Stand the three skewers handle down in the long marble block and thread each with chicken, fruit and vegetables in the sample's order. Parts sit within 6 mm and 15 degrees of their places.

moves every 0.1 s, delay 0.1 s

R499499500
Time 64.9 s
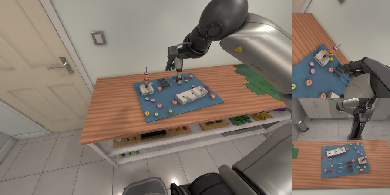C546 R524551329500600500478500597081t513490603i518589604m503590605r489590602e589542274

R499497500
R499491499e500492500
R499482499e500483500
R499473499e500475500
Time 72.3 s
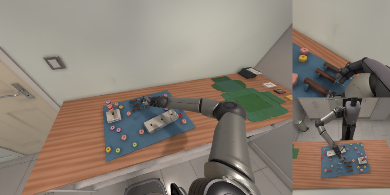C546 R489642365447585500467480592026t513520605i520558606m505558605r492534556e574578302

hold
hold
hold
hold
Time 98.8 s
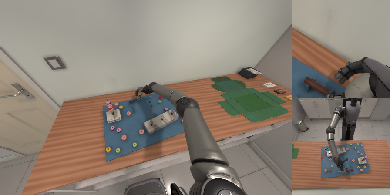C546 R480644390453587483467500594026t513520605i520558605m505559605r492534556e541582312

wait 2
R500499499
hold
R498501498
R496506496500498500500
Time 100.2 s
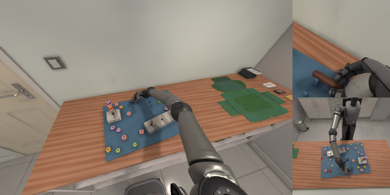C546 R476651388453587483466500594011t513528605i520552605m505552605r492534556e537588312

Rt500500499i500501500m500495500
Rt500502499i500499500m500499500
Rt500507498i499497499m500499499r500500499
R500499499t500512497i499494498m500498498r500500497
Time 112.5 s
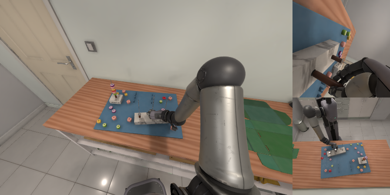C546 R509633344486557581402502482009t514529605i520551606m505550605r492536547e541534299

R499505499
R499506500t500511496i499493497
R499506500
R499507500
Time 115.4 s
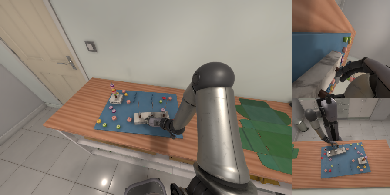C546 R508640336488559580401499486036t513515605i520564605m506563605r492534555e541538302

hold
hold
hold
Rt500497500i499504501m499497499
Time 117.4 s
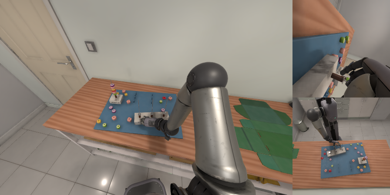C546 R497640335491565576400491495032t513509605i513570605m505537563r492534555e537538302

R471498494486515511500t500505500i500495500
R470499493486515511500i500497500
R470499492486515512500t500502500
R471499491486515512500i500496500m500500499e497505503
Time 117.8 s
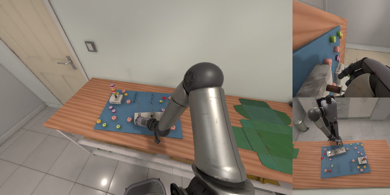C546 R487640333494575565403479516024t512514605i513564605m505537563r492534555e534539302

R472499490486515512500t501507499i501491499m500500498r500500499
R473498489486515512500t500502500i500498500m500500499r500499500
R474498488486515511500t500499500i500503500m500500501
R474499487486515511500m500500501r500500501
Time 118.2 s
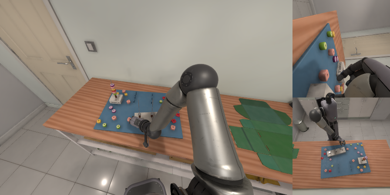C546 R478640329494584553412470537019t513517604i513560605m505537562r492533555e532541303

R474499487486515511500t500498500
R474499488486515512500
R473499490486515512500
R472500492486515512500
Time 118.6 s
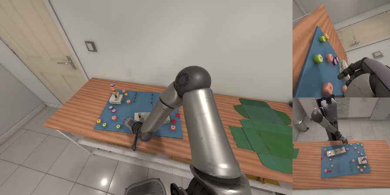C546 R471640325491591541423467554022t513515604i513563605m505537562r492534556e529543304

R472500495486515512500
R472500497486514511500
R472500500486514511500
R471500502486515511500
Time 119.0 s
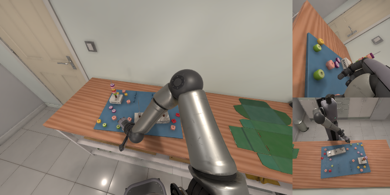C546 R461640323484595528438468572022t513515604i513563605m505537562r492534556e526546306

R471500505486515512500e494515506
R472500507486515512500e495516506
R474500510486515512500e496516506
R475500512486515512500e495516505
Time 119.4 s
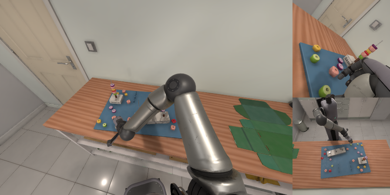C546 R451640325475596516457474586022t513515604i513563605m505537562r492534556e524551307

R475501512486515512500e494516504
R474502512486515512500e493517504
R474503512487515511500e491518503
R475505512487515511500
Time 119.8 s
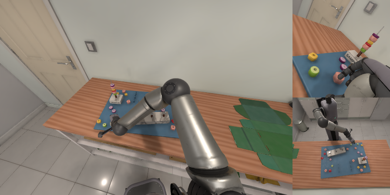C546 R442641329464593505476485596022t513515604i513563605m505537562r492534556e521557309

R477508510487514511500
R479509508488513510500
R481512506491509507500
R484513504495506504500
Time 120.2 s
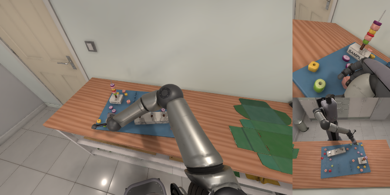C546 R433644333452588498494499600022t513515604i513563605m505537562r492534556e518564309

R490510501
hold
hold
hold
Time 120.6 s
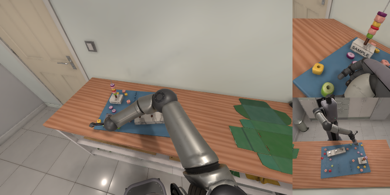C546 R431647333451587497497501600022t513515604i513563605m505537562r492534556e516567309

hold
hold
R500499500
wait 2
R498505499501499501500
R495510499
R493514498
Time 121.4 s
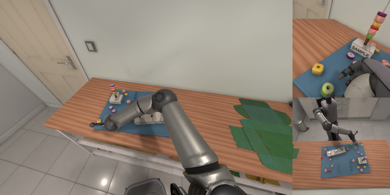C546 R431647333450587498496500600022t513515604i513563605m505537562r492534556e515568309

R492513499t500505500i500496500
R494511499
R496508499t500505500i500496500
R498505499t500504500i500496500
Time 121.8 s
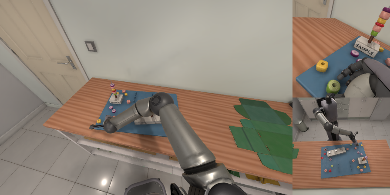C546 R428652333450587498496500600016t513520604i513560605m505537562r492534556e513571309

R498502499t500504500i500496500
R499500499t500504500i500496500
R500497499t500504500i500496500
R502489499t500501500i500498500
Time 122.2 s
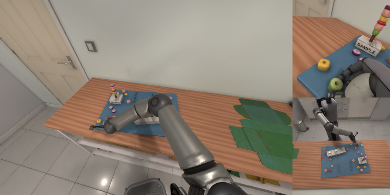C546 R428653333450587498496500600011t513523605i513557606m505537562r492534556e512572309

R505477500500501500500t500507498i501492498m500500499r500500498
R512463502500505500500t501513496i502487496m500500497
R520453503500510500500t501515495i502486495r500500497
R531449504500514500500t501515495i502485495m500500497e527462500
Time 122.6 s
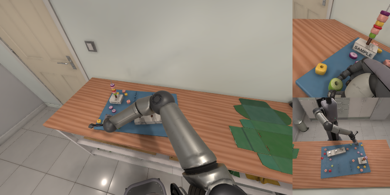C546 R430645334450587499499500600009t513524604i513555605m505537560r492534554e516564309

R539449505500516500500t501514496m500500497r500500498e533463499
R545451506500517500500r500500498e537465497
R547453507500517500500t502514496m500500497r500500498
R548454507500517500500
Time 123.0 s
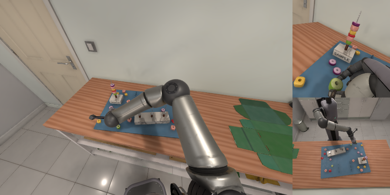C546 R445626336451586510520500598008t513525604i513555605m505537557r492534551e528551308

R548454508500518500500m500500498r500500498
R548455508500518500500m500500498r500500498
R549455508500518499500
R550457508500518499500m500501498r500501498
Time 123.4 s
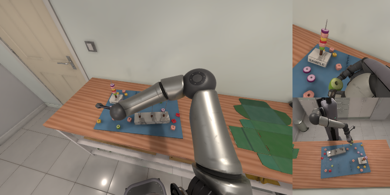C546 R460612339453586519537500593008t513525604i513555605m505537554r492534549e541541304

R551459508500517499500
R551466508500516500500e539489484
R549474508500515500500e537494486
R541485507500511499500r500501499e532499489
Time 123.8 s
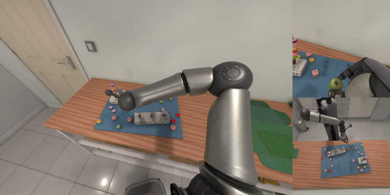C546 R479599343458586528556500583009t513525604i513555605m505538553r492535548e554536298

R532493505
R518497503
R508499501500501500500
hold
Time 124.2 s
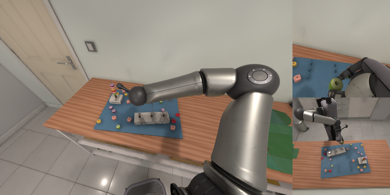C546 R488597344460587530561500580009t513525604i513555605m505538553r492536547e561537295

hold
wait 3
R498499499
hold
hold
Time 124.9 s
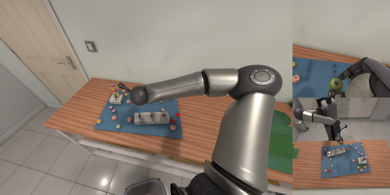C546 R488597344460586531561500579009t513525604i513555605m505538553r492536547e561537295

hold
R499500498
R499501497
R499503497
R499504498
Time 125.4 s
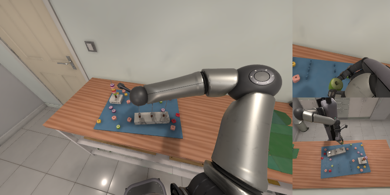C546 R488597344460586531561500579009t513525604i513555605m505538553r492536547e561537296

R499506499
R499509499
R499514499
R499520499
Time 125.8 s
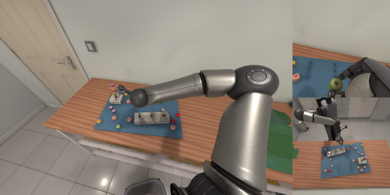C546 R488600344460586531561500579009t513525604i513555605m505538553r492536547e560538296

R499533499
R499548499
R499558500
R499563500499500499500
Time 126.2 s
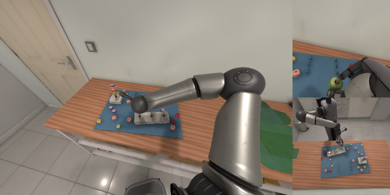C546 R488612344460586531561499579009t515525604i514554605m505538553r492536547e557542301

R499564500
R499561499
R499549499e486529515
R499535499
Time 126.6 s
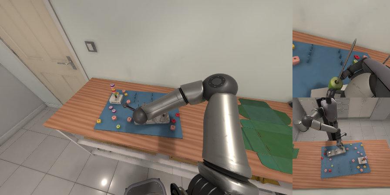C546 R488632344461586531561499579009t515525604i514554605m505538553r492536547e551551307

R499521499
R499512499
R499507499
hold
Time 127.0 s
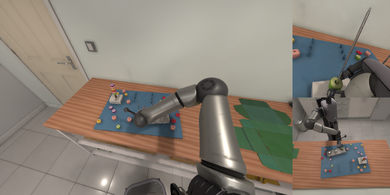C546 R488635344460586531561499579009t515525604i514554605m505538553r492536547e550554308

hold
R499500499t499507498i500493498
R499497499t500501500i500499500
R500497499t500498500i500501500
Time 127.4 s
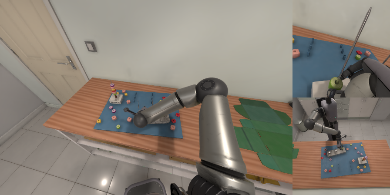C546 R488635344461587531561500579011t515524604i513556605m505538553r492536547e550554308

R502497497t501500500
R507495491t500499500i500501500
R512492483t500498500i500502500
R508487473501500501500t499489500i500510500m500499504r500499503
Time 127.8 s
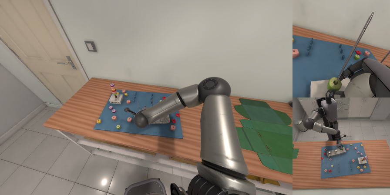C546 R490634341461587530561500579013t515522604i513558605m505538553r492536547e553552306

R498483467502501502500t498490500i500510500m500498506r500499504
R477481466502500502500i499507500m500499506r500499504
R458482470502500502500m500500505r500499505
R443488480502500503500m500500504r500499505
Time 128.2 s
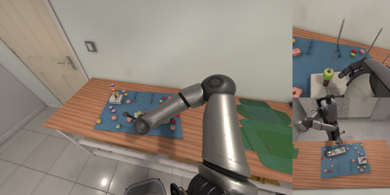C546 R485628331459585533561499579026t513513604i512567605m505536560r492534552e548549306

R437497491502500503500e445509509
R437508505502500504500
R440517516503500504500
R445525524503500504500
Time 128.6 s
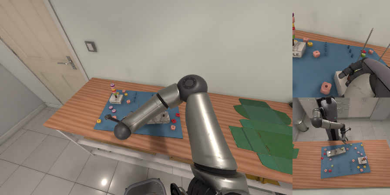C546 R464629331456583535561500579027t513512604i512567605m505536562r492534555e530554309

R449529529503500503500
R456532529503500503500
R462533527503499503500
R472530521
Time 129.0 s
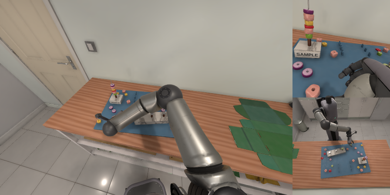C546 R448640341453580537562500579027t513512604i512567605m505536562r492534555e516565309

R481525515
R491515508
R496507503
hold
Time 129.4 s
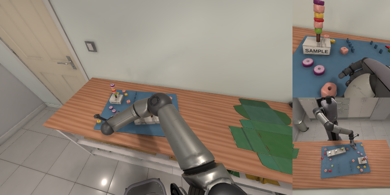C546 R443646345452579538561499579027t513512604i512567605m505536562r492534555e511571308

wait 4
R501499500
hold
hold
R501500499
hold
hold
hold
R498504500500500501500
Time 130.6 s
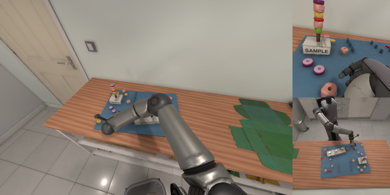C546 R444646345452579538561499579027t513512604i512567605m505536562r492534555e512571308

R496509501
R494514502
R494514503t499504500i500496500
R495512502t499505500i500495500
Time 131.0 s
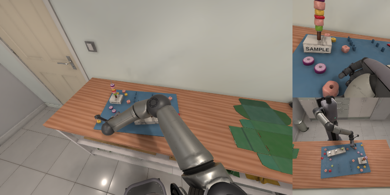C546 R442650345451579538561500579027t513512604i512567605m505536562r492534555e510574308

R497509501t500505500
R498505501t500504500i500495500
Rt500504500i500496500
Rt500504500i500495500
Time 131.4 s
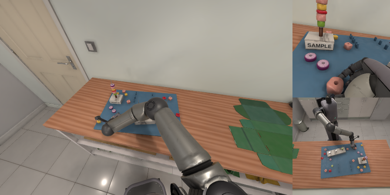C546 R441653346451579538561500579018t513518604i512561605m505536562r492534555e509576307

R500497499t500504500i500495500
R502488499t500500499i500499500
R504476499500501500500t500506499i501495499
R510461499500505500500t501512497i502489497m500500498r500500498
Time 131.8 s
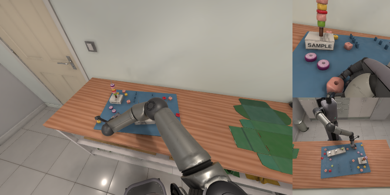C546 R442650346451579538561500579015t513520604i512558605m506536562r492534555e510574308

R516450498500509500500t501516496i502485496m500500497
R525444497500512500500r500500497e524464503
R532443497500513500500t501515496i502485496m500500497e529463502
R538444496500513500500m500500497r500500498e533465501
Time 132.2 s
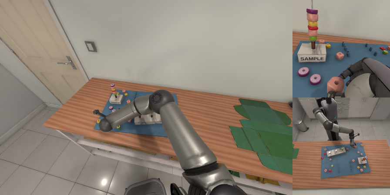C546 R449632346456579543570500571012t513522604i513557605m506536559r492534552e517562309

R541445497500513500500r500500498
R542446496500512500500m500500497r500500498
R542446497500510500500
R543447497m500500497r500500498
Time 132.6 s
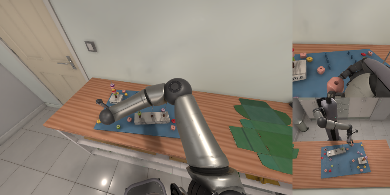C546 R462616345461578548578501562012t513521604i513556605m506536556r492534550e529550308

R545449497
R548458497
R548467497m500501499r500501499
R541480497
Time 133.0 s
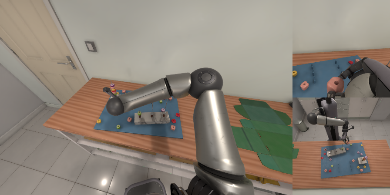C546 R477600345463578550581501559012t513521604i513556605m506536553r492534549e546542303

R532490497
R519497498
Rm500501500r500501499
hold
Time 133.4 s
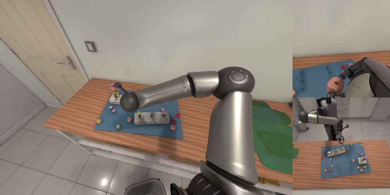C546 R488596344463578550581501559013t513521604i513556605m506537553r492535548e555541300

hold
hold
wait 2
R498499499
hold
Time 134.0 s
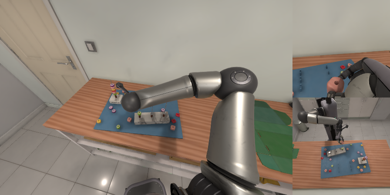C546 R488596344463579550581500559013t513521604i513556605m506538553r492536547e555541300

hold
hold
R499503499500500499500t502517495i502484495
R500506499t502519494i503483494
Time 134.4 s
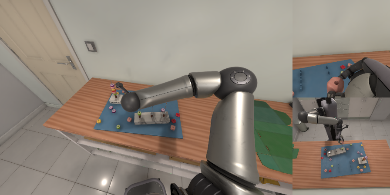C546 R488597344463579550581500559013t513521604i512556605m506538553r492536547e555541300

R500509499t502520494i503481494
R499511499
R499514499e498509506
R499520499
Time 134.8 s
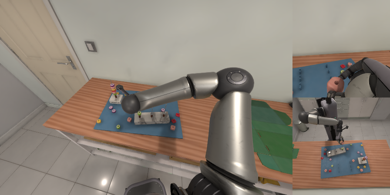C546 R488601344464579550581500559013t513522604i512556605m506538553r492536547e554542302

R500530499
R500541499
R499547500
R499551500
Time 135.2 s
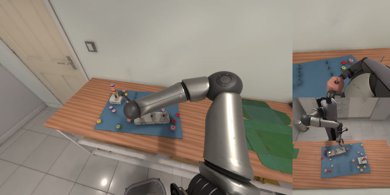C546 R488614344464579550581500559013t514522604i512556605m506538553r492536547e552548305

R499551500
R499550499
R499540499
R499529499
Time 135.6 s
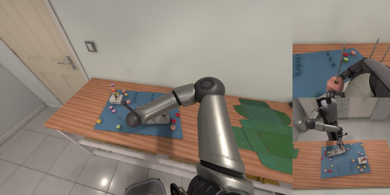C546 R488629344464579550581500559013t514522604i512556605m506538553r492536547e547555309

R499516499
R500508499t499515496i502486496
Rt500505499i501495499
R499504500t500499500i500501500
